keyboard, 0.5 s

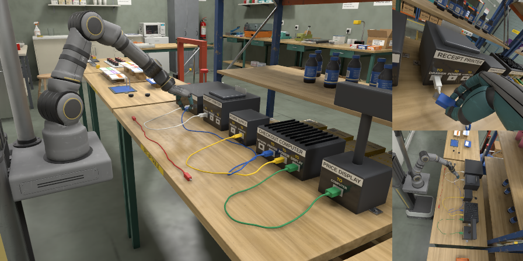R -42 366 1248, 14 95 27, 94 -5 -33, 10, tips 13 27 104, 18 52 105, 3 48 105. Base. Camera 444, 0 35 94, 100 0 0

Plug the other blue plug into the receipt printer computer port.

> d21 f3 s50 e26 x10 thumb 0 -2 1 index 0 2 1 middle 0 2 1
